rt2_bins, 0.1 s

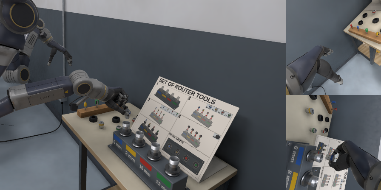R 441 -285 165, 61 -49 -62, 63 78 0, 8, tips 15 32 124, 15 65 125, 7 45 62, -10 43 56, -22 42 50. L 383 339 219, 0 0 -100, -98 19 0, 96, tips 15 12 123, 21 -106 124, 4 -106 125, -13 -107 122, -28 -104 102. Base. Camera -28 -929 529, 61 72 -34, 78 -61 11

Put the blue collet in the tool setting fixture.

0 127 126 126 128 128 127 255 128 128 128 128 128 128 128 128 128 128 128 128 128 128 128 128 128 128 128 128 128 0 128 128 128 128 128 128 128 128 128 128 128 128 128 128 128 128 128 128
